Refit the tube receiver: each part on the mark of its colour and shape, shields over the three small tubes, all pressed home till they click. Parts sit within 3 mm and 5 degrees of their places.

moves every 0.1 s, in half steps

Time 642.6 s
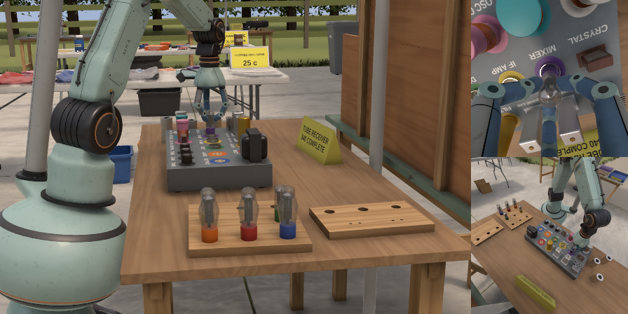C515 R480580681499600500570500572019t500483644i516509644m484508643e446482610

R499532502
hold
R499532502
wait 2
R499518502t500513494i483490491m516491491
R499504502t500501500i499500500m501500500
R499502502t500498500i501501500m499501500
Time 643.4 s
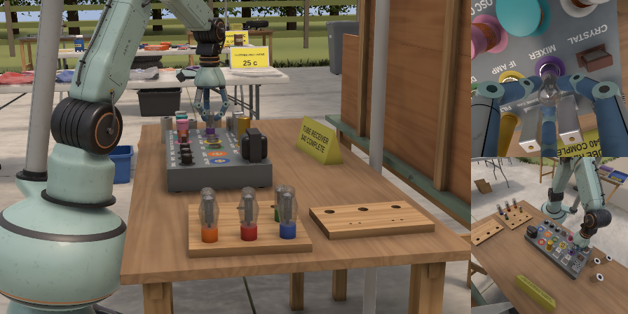C515 R480580681499600500570501572022t500481645i517509644m483509644e446482610

R500502500t500496500i503502500m497502500
R500498500t500496500i503502500m497502500
R500490500t500497500
R500468500t500498500i503502500m498502500
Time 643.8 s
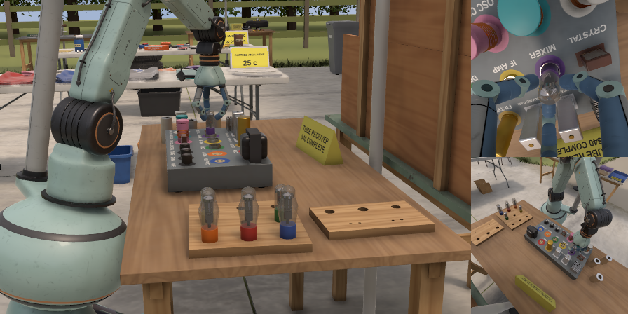C515 R480578681499600499570501572030t500477644i520511644m480511644e446482610

R501452498t500496501i504502501m496503501
R505450491500502500500t500495502i505503502m496503502
R515456480m496503502
R533468456500506500500t500497501m497502502
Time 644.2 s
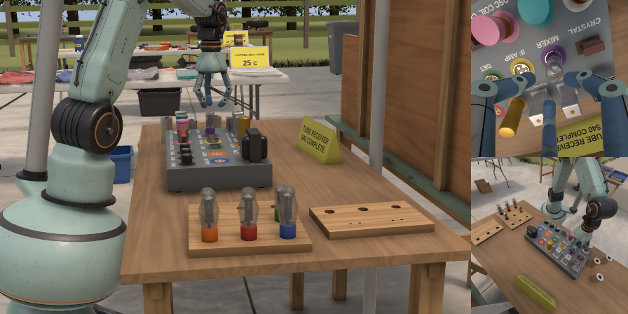C515 R482568678499600500570501571040t500472646i524514646m476514646e444479605

R548480434500508500500i502501501
R555490419500510500500
R555496413500512500500t500499500
R552500409498512499500
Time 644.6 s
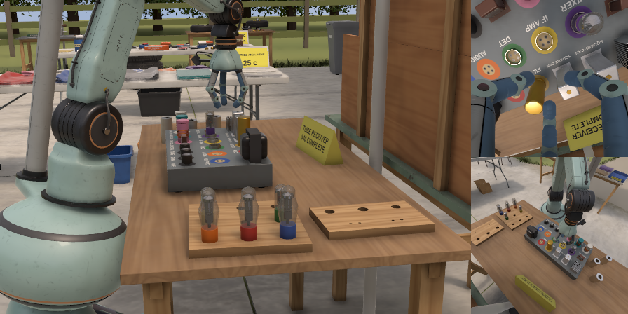C515 R494566660499600501576501565043t500471646i525515646m475514647e443476596

R548502408498512499500
R545504405498512499500
R541504404498512499500
R535504402498512499500
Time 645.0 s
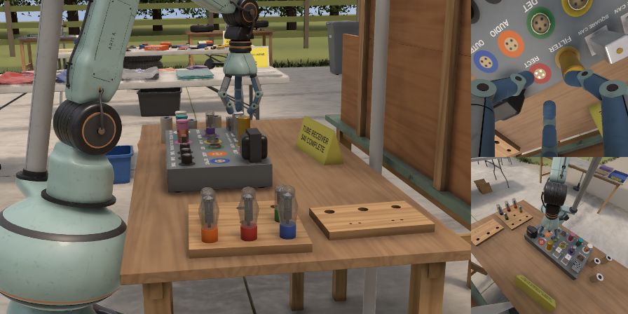C515 R503567639499600500582501558043t500470646i526515647m475514647e441474589

R530504400499512497500
R525504401499512497500
R521504400498512499500
R516504398498512499500
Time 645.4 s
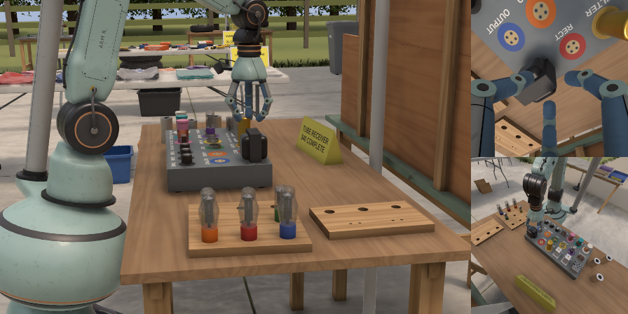C515 R508568617499600500586500550043t500470646i526515647m475514647e436472584

R510504396498512499500
R503504398498512499500
R499504397498512499500
R495504398498512499500
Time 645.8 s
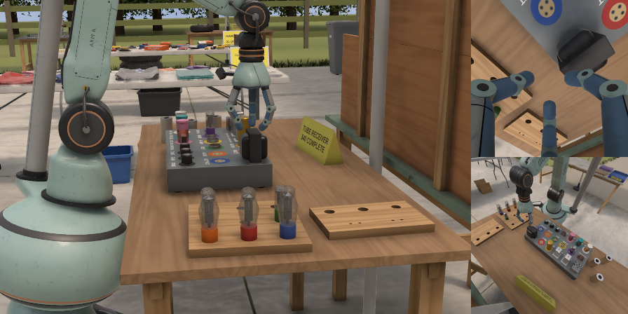C515 R509569594500600501591500542043t500470646i526515647m475514647e431471582

R488504398498512499500
R482504400498512499500
R478504398497512501500
R473504399497512501500
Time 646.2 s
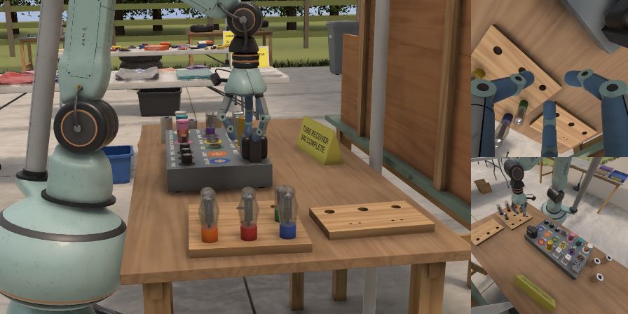C515 R505569572500600500594500534043t500470646i526515647m475514647e427470583

R470504402498512499500
R465504405498512499500
R459506403497512501500
R455510404497512501500
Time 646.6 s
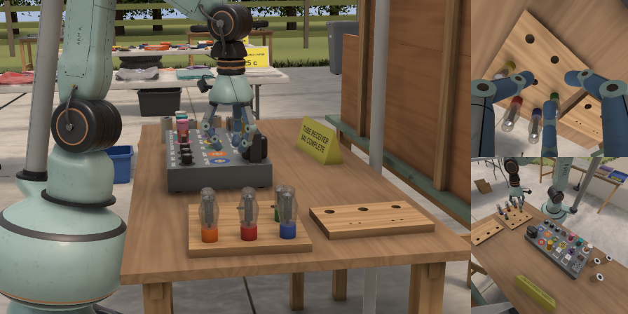C515 R496571551500600500597500525043t500470646i526515647m475514647e426470585

R453514410500512500500
R454520414500510500500
R455528423497508501500
R467532445497506501500
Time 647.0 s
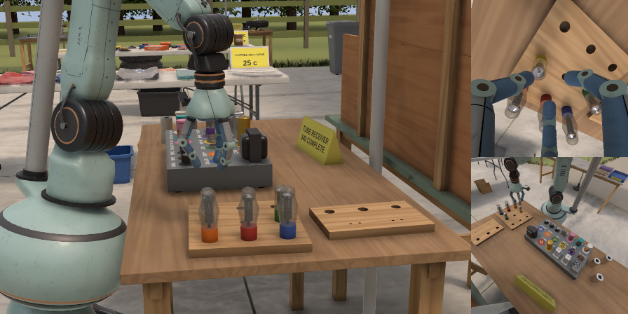C515 R486575533500600501598500518043t500470646i526515647m475514647e429470584

R481532469497504501500
R492522487
hold
hold
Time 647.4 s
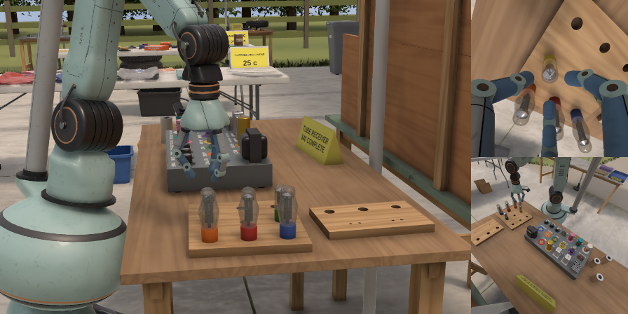C515 R485579531500600500599500517043t500470646i526515647m475514647e432471582

hold
R502514501
R503530499t500504500i496498500m504498500
R503538499
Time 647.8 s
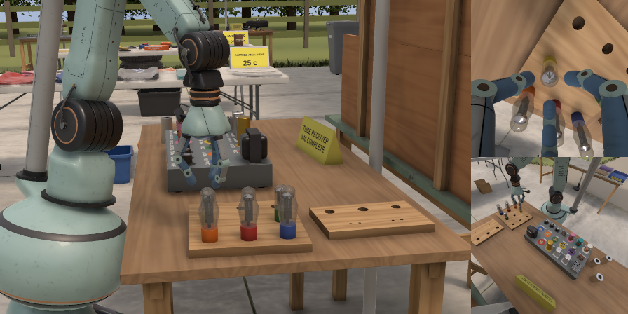C515 R485583531500600500599500517040t500472646i524514647m476514647e433471581

R500540500t500504500i496498500m504498500
R500538500t500504500i496498500m504498500
R500532500t500503499i496498498m504498498
R500520500t500503500i498499500m502499500
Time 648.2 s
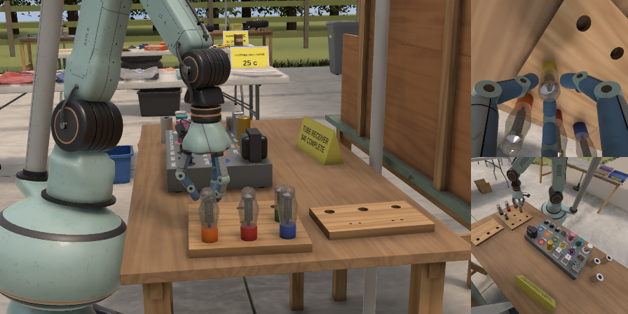C515 R485591531500600500599500517030t500477646i519511646m481511646e438472578

Rt500504499i494497498m506497498
Rt500501501i500500501m499500501
R500500500t500503500i496498499m504497499
Rt500507497i491495496m509495496
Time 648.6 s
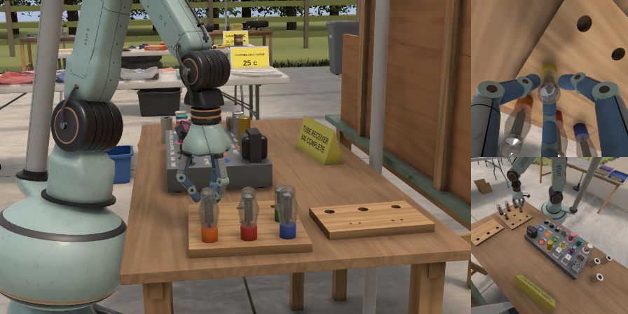C515 R485591531500600500599500517025t500479646i517510646m483510646e438472577

Rt500513494i484491492m516491492
hold
Ri487491493
hold
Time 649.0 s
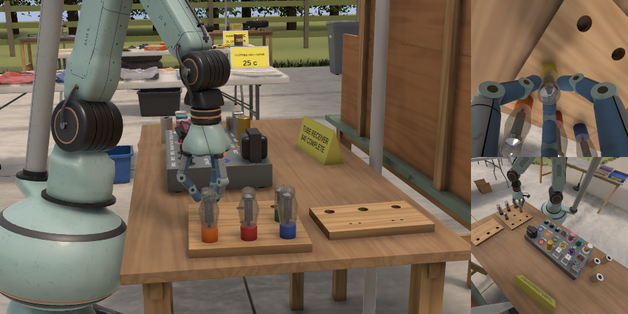C515 R485591531500600500599500517021t500481645i516509645m485509645e438472577

Rm513492493
Ri487492493
hold
R500496500
R500482500
R500464500
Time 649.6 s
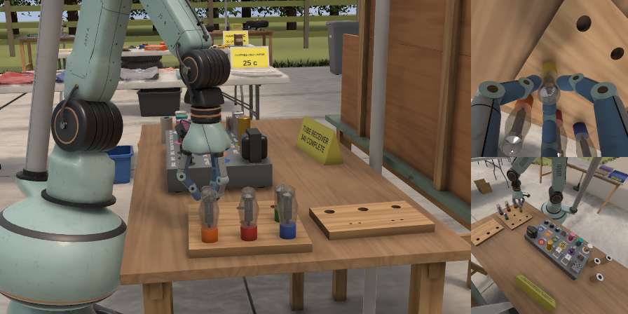C515 R485590531500600500599500517021t500481645i516509645m484509645e437471578

R503436505
R509412511
R524404522
R538410533
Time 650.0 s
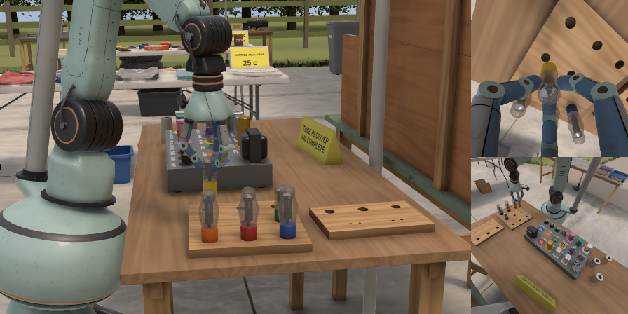C515 R487573533500600499599500517021t500481645i516509645m484509645e429470584

R552424548
R561442559
R566460571500498500500
R569472579
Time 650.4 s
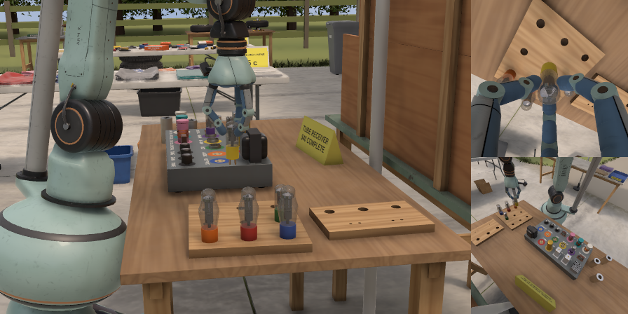C515 R500559546500600499598500517021t500481645i516509645m484509645e427470585

R566484582
R563492585
R558496590
R554494593502498501500
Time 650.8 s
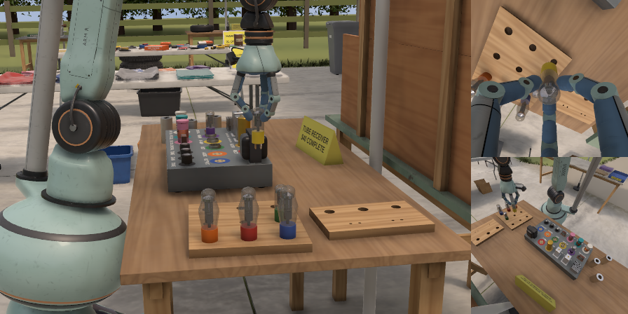C515 R514556564500600499598501518021t500481645i516509645m484509645e432471582

R547494597
R539496601
R528496603
R519496605
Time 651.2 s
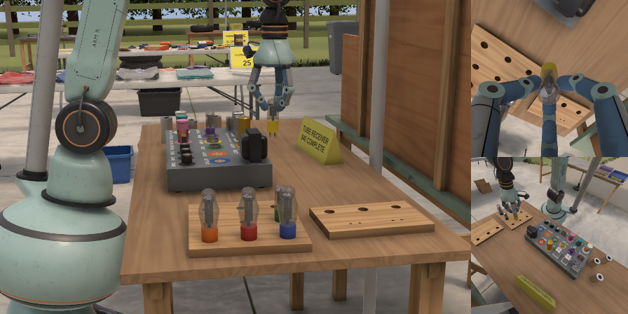C515 R522555585499600499598501518021t500481645i516509645m484509645e438472582

R510494608501498498500
R499494609
R485496606
R475496605
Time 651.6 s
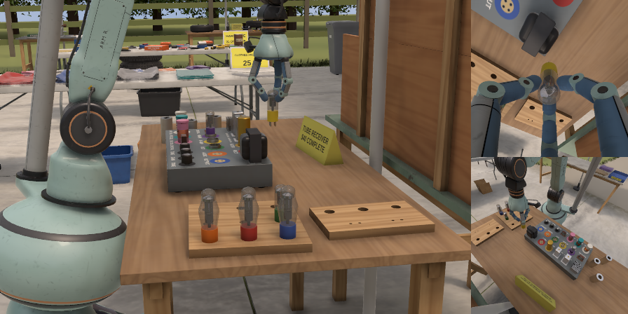C515 R522553609500600498598500519021t500481645i516509645m484509645e441473585

R466494600502498501500
R458492598
R449494593
R444494589
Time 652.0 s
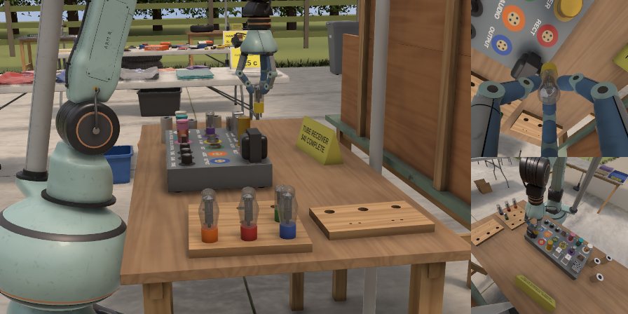C515 R513552630500600499598500520021t500481645i516509645m484509645e440473587

R437494585
R434498582502498501500
R428506580
R428516576
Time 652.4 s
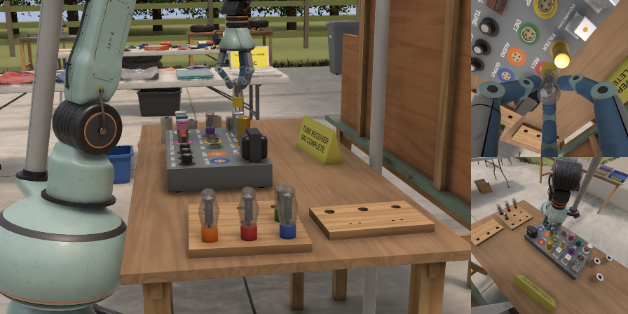C515 R499551648500600499598500521021t500481645i516509645m484509645e438473589

R428532567
R435550559t500510496i487491493
R448574544
R466584529
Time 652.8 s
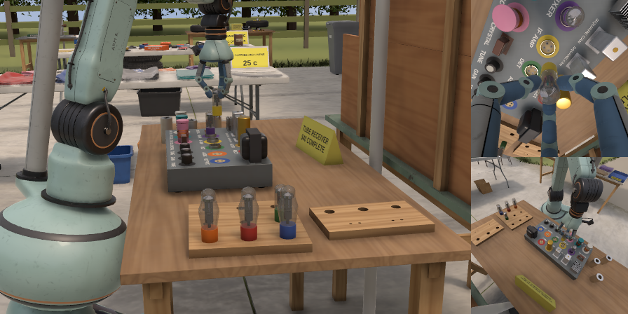C515 R485562661500600499598500521021t500480646i516509645m484509645e439474593

R481574515
R492556506
R498530499
hold
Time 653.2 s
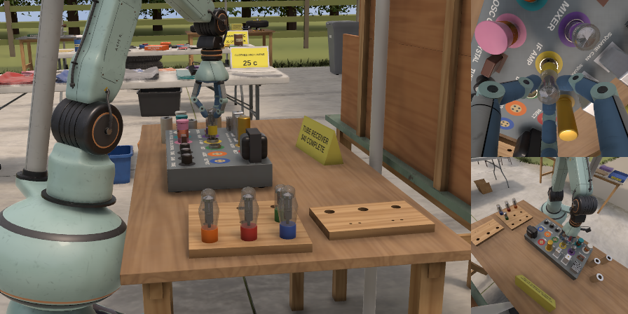C515 R483574663499600500598501521021t500480646i516509645m484509645e441475596

hold
hold
hold
R500504500
R500506500500498500500
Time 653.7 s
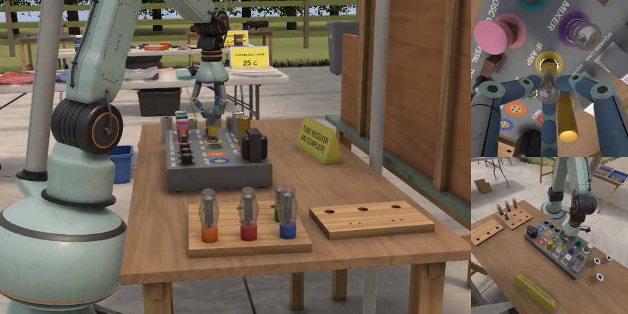C515 R483575663499600500598501521021t500480646i516509645m484509645e441475596

R502508501
R502510501
R500510500
R498510499
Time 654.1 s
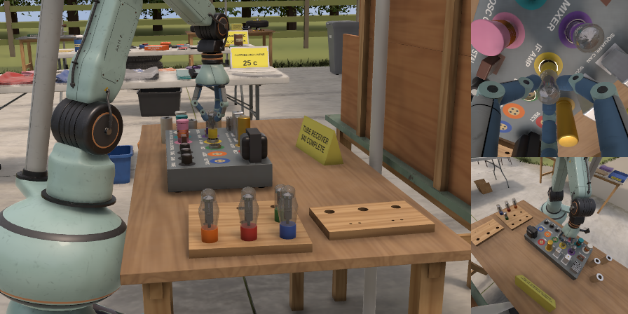C515 R483576663499600500598501522021t500480646i516509645m484509645e442476597

R500510500
R500510500
R500510500
R500508500
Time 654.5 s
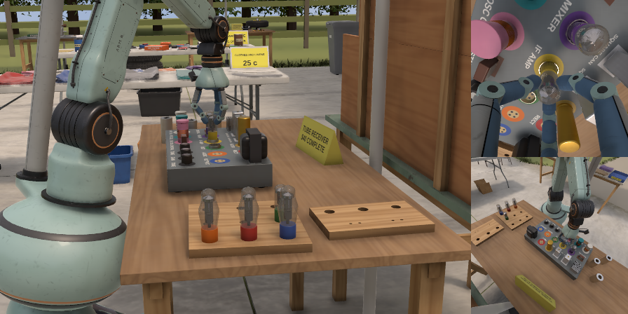C515 R483579663499600500598501522021t500480646i516509645m484509645e442476598

hold
R500504500
hold
hold
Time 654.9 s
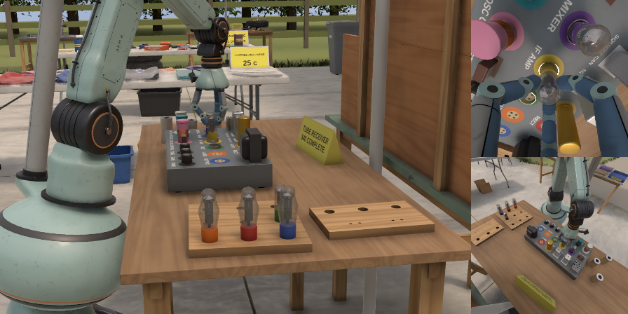C515 R483579663499600500598501522021t500480646i516509645m484508645e442476598

R502508501t500514493i484489490m517490490
R502514501t500523488i474483481m527484481
R500518500t500527484i470481476m531482475
R500522500i469481476
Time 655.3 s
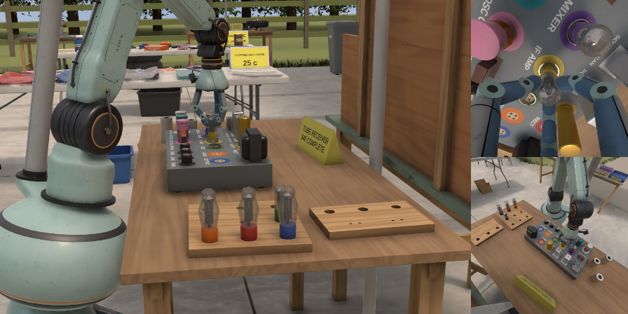C515 R483580663499600500598501522020t500481645i515508644m485508644e442476598

R502526501
R502530501i469482476m531482476
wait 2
R502516501t500521489i476486484m524486484
R502504501t500507497i491495496m509495496
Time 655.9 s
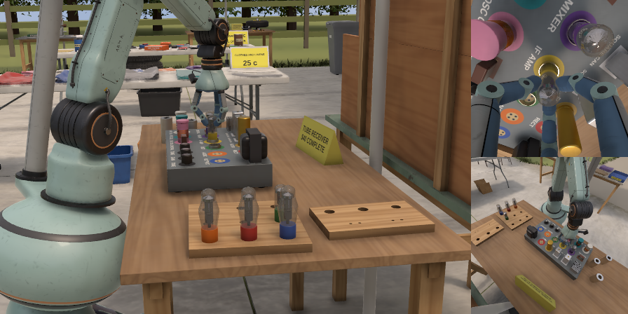C515 R483580663499600500598501522020t500481645i515508644m485508644e442476598

R501502503t500499500i501500500m499500500
R502502501t500497500i502501500m498502500
R500498500t500496500i504503500m497502500
R500490500i503502500
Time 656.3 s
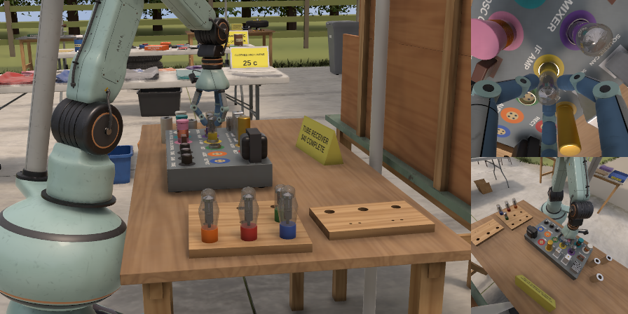C515 R483580663499600500598501522026t500477645i518509644m483509644e442476598

R500470500m498501500
R503452499t500498500i504502501m496503501
R514452483t500497501i504503502m495503502
R527462462500502500500t500496501i505503502m494504502
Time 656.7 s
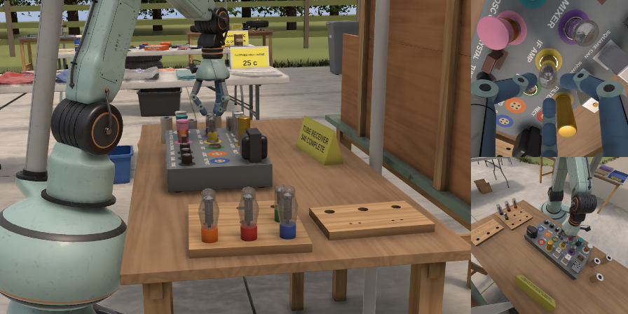C515 R484571662499600500598501522034t500474645i521512645m479512645e440475595

R543474438t500497501
R555484421500502500500i503502501
R558492409
R558498405500502500500
